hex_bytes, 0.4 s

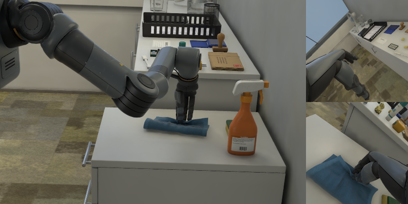R 111 625 1555, -3 97 -24, 11 25 96, 0, tips 16 38 124, 24 53 125, 6 52 125, -13 47 121. L -307 154 1785, 0 100 0, -17 0 -99, 96, tips 17 13 122, 29 -106 123, 6 -107 125, -18 -107 121. Camera 654, 1 35 94, 100 -3 0

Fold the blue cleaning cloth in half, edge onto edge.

7FD7F57C8800800800B3A7E865183B82697282D8009108137EB945802800800800800800800000800800800800800800800800800800800800
